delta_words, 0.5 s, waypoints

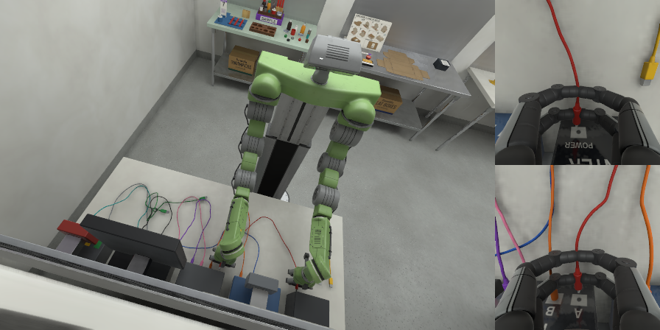R 36 1092 243, -10 99 4, 96 10 -25, 0, tips 19 -6 129, 18 5 130, -18 10 129, -18 -10 129. L 375 1091 161, 0 100 -1, 98 0 -21, 0, tips 18 5 129, 18 -4 129, -18 -11 129, -18 10 129. Base. Camera 1124, 11 81 58, 99 -14 0

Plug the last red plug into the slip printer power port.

R left 1 up 1 near 5t500521482i500469468m500469473r500531473 L right 1 down 1 near 4t500479483i500531470m500531474r500468473 B500500500
